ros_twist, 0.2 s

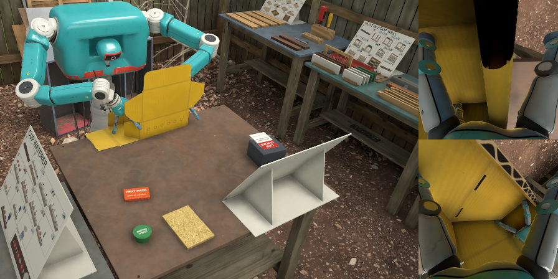R 463 -23 820, 3 64 -77, 5 77 64, 126, tips 0 -105 99, 105 0 99, 0 104 100, -105 0 99. L 463 202 774, 0 0 -100, -71 71 0, 126, tips 0 96 107, 95 0 108, 0 -86 116, -96 0 108. Base. Camera 1822 -606 1706, -67 50 -55, 54 84 9

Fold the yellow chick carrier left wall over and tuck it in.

right_twist: {linear: {x: 0.000, y: 0.000, z: 0.000}, angular: {x: 0.00, y: 0.00, z: 0.00}}
right_gripper: {position: 0.126}
right_thumb: {thumb_x: 0.000, thumb_y: 0.000, thumb_z: 0.000}
right_index: {index_x: 0.000, index_y: 0.000, index_z: 0.000}
right_middle: {middle_x: 0.000, middle_y: 0.000, middle_z: 0.000}
right_ring: {ring_x: 0.005, ring_y: 0.000, ring_z: 0.000}
left_twist: {linear: {x: 0.000, y: 0.000, z: 0.000}, angular: {x: 0.00, y: 0.00, z: 0.00}}
left_gripper: {position: 0.126}
left_thumb: {thumb_x: 0.000, thumb_y: 0.000, thumb_z: 0.000}
left_index: {index_x: 0.000, index_y: 0.000, index_z: 0.000}
left_middle: {middle_x: 0.000, middle_y: -0.015, middle_z: -0.023}
left_ring: {ring_x: 0.000, ring_y: 0.000, ring_z: 0.000}
cmd_vel: {linear: {x: 0.000, y: 0.000}, angular: {z: 0.00}}
